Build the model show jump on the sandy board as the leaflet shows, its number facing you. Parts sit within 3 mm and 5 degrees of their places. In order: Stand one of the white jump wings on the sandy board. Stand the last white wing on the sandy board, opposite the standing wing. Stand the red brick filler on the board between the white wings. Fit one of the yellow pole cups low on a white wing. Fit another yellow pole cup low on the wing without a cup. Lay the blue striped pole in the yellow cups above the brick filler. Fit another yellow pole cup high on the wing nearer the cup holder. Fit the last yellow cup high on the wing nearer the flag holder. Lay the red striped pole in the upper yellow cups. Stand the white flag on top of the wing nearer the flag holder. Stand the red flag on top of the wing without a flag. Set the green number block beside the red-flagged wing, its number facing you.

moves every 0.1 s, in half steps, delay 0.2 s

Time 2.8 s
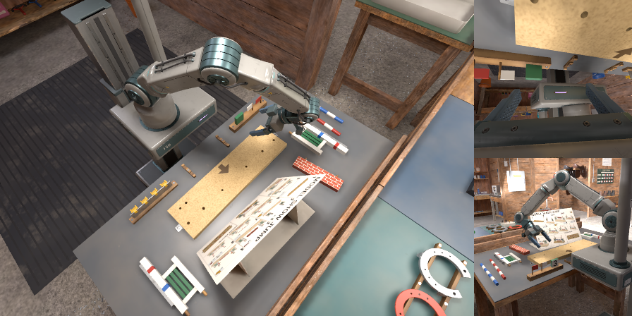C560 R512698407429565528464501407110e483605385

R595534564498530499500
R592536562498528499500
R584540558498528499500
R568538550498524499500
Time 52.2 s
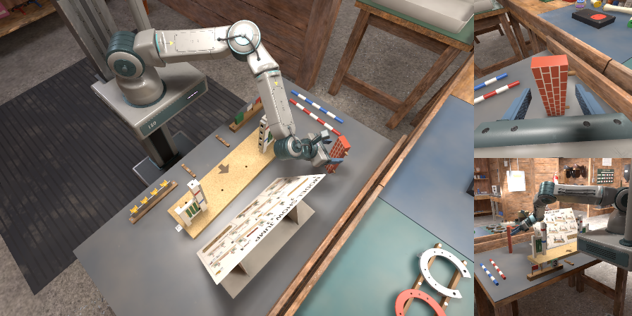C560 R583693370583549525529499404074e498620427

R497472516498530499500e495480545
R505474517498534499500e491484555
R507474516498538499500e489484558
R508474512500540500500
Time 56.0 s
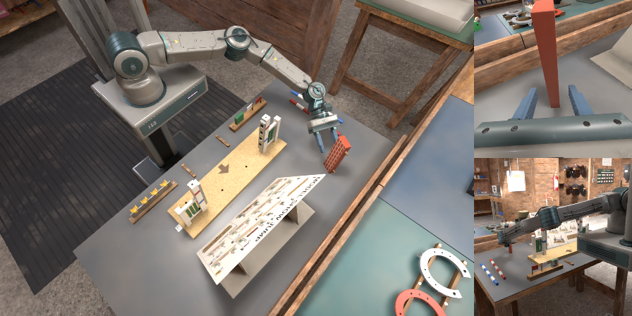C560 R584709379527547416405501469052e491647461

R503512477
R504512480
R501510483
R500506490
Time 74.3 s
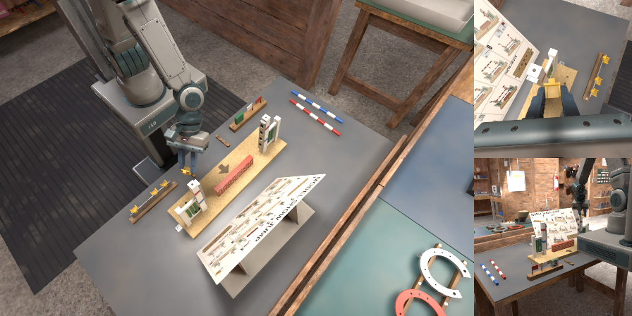C560 R457668339484586451405501532025e426541399

R541584497501538498500
R534592489501536498500
R525590485498530499500
R515576484498522499500
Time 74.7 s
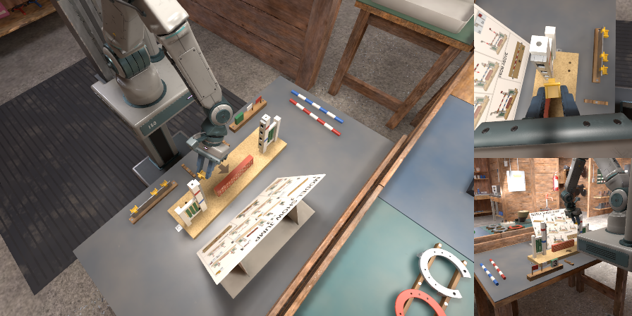C560 R467683341471586458417500556025e443552388

R504558485500516500500
R494536488
R491518492
R494506498500500497500
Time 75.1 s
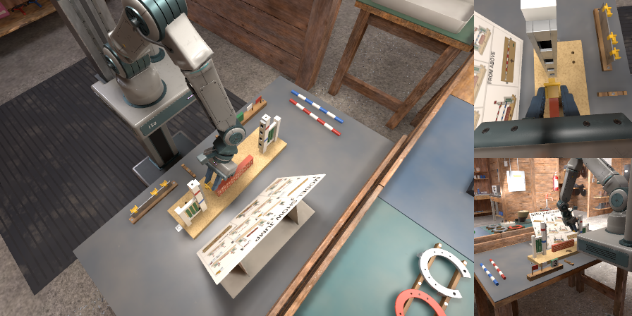C560 R470697337465586463427500569025e454565378

hold
hold
hold
R497500497499500502500
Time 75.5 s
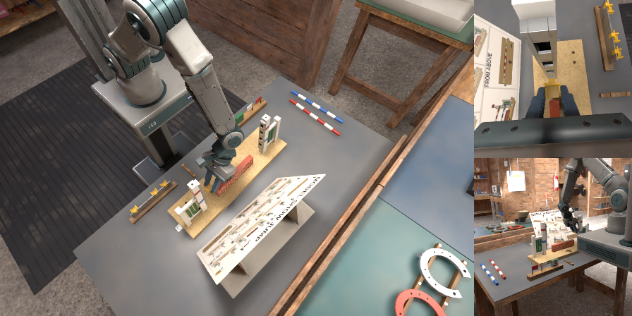C560 R469698336466587463427501569025e455567377

R494500495
R489502491
R488502490
R486500489499500502500
R488500490
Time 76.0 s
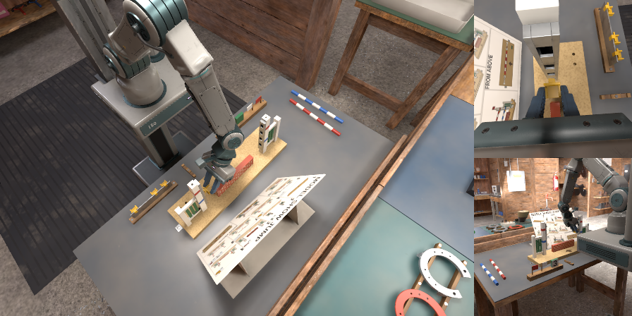C560 R468698335465586463428500569025e455567376

R491504492
R493508496
R496512499
R496514502
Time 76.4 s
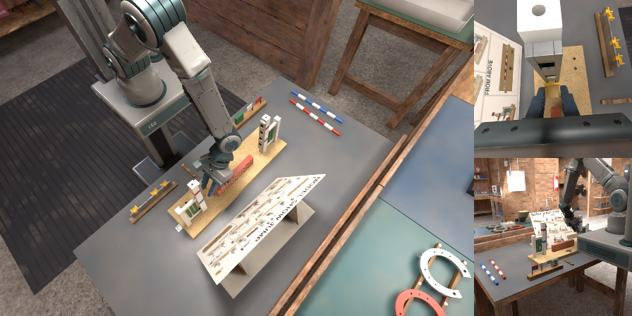C560 R466698333465586463427500569025e454567375

R499514502
R499512502
hold
hold
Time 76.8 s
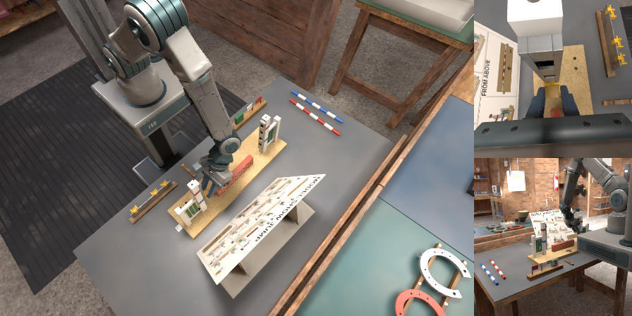C560 R466701333464586463428500569025e455569374

hold
R499502504500500500519
hold
hold
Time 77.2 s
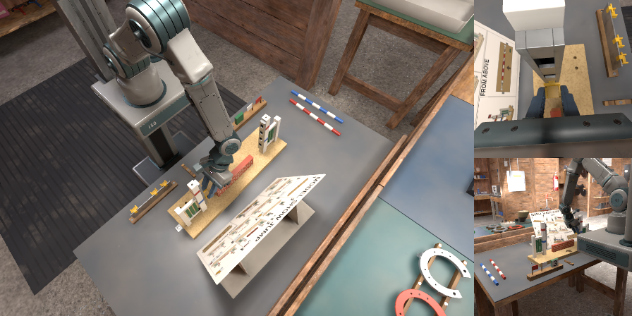C560 R466701333464586463428500569025e455569374

hold
R499498502
R502494504
R507488511
R509480518498498499500
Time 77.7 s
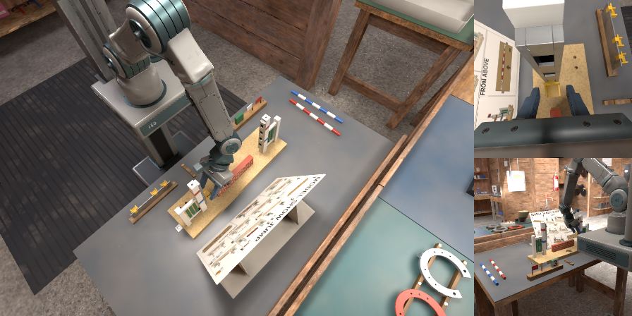C560 R466701333464586463428500569044e456569374

R504478524500494500500
R493478531500488500500
R475484531500482500500
R458492530498474499500
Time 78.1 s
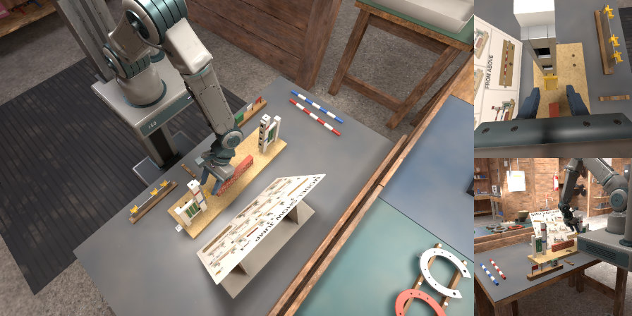C560 R468698336465586462426500568044e455566377

R443504523498466499500
R435512514500462500500
R430518500499462502500
R432522486499462502500
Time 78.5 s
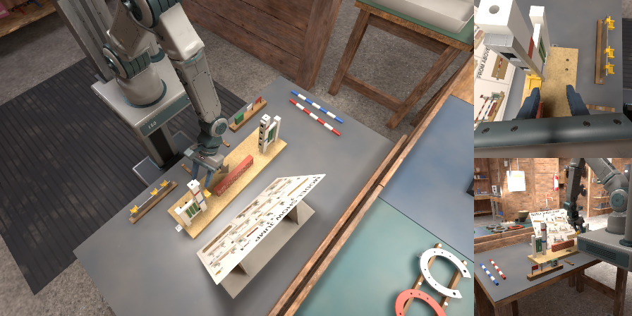C560 R461696341473586456416501554044e452561382

R435528473500462500500
R435530460500462500500
R434530454500460500500
R434526454500460500500
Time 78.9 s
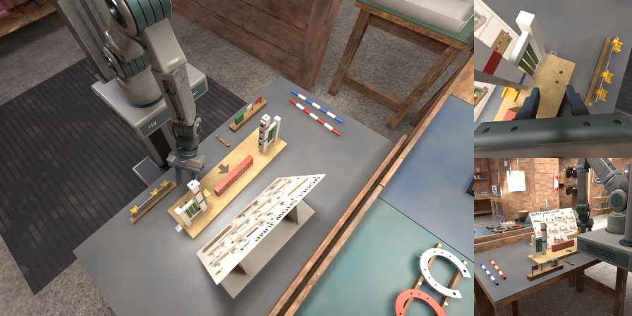C560 R446700337486585449404501527044e448562377

R434522457500460500500
R433518461498460499500
R432512470498460499500
R432506478498462499500
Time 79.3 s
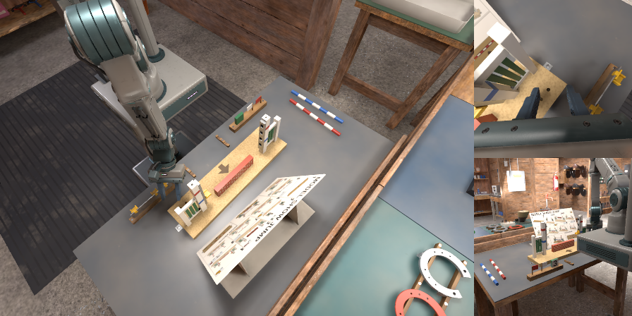C560 R433705328500585447400500500044e432566361

R435502488500462500500
R437498498500460500500
R435496507498460499500
R435496514498462499500
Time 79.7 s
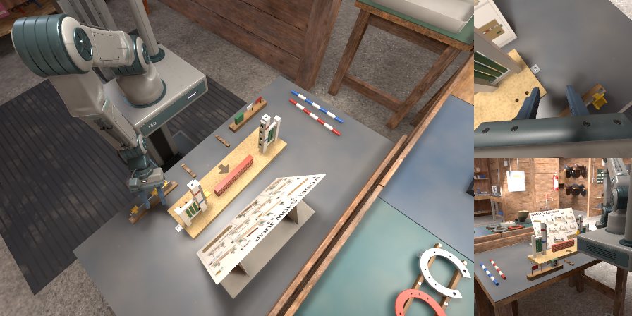C560 R420706324514585449404500473044e412568354

R433498515498462499500
R433500515498460499500
R432504517500462500500
R436512512500464500500
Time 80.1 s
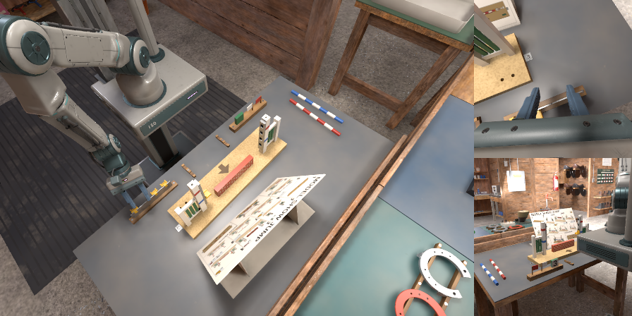C560 R406705326527584454414499448044e392568355

R447518508500470500500
R462524502500478500500
R477524499500486500500
R491522498
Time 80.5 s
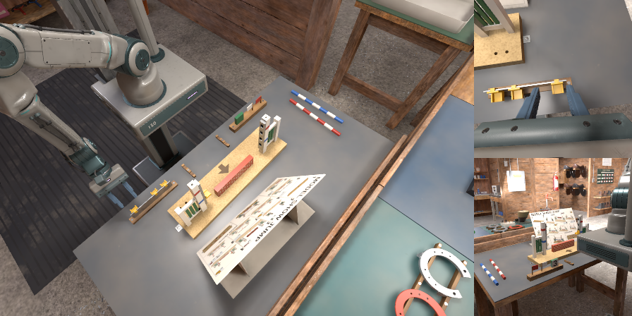C560 R394707328537584461429499430044e375570358

R497514497
hold
R500502500
hold
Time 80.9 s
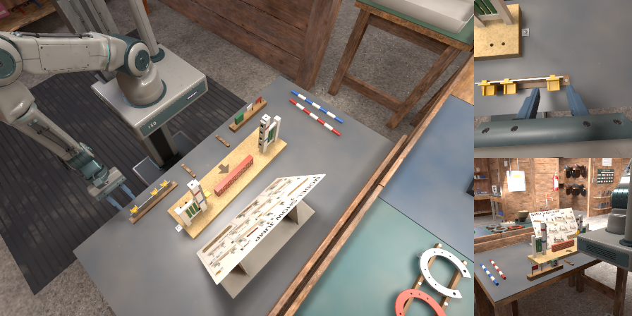C560 R393711327539584463432499427044e371574356

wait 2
R500506500500500500492
R501512498
R504522495
R504528495
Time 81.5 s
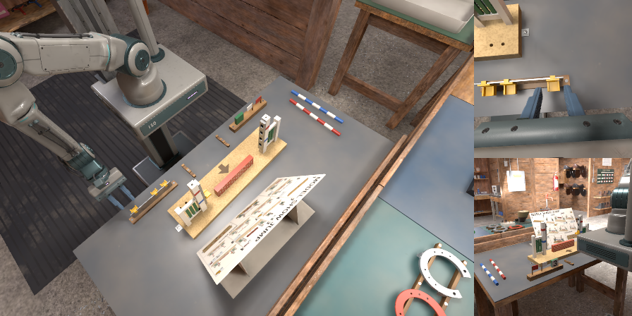C560 R393711327539584463432499427036e372574356

R507532495502500501500
R505530494
R505528497
R503524497
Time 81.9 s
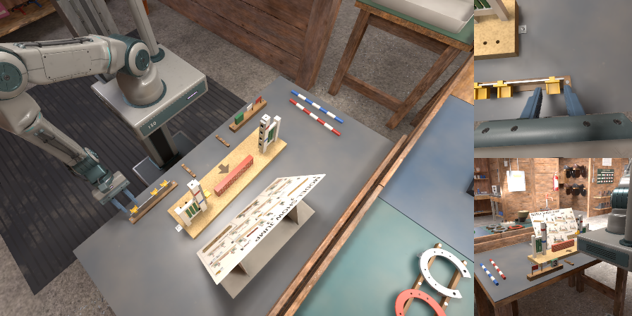C560 R394717325538585463432499427036e372579352

R503518497
R503512497
R500508500
R499504502
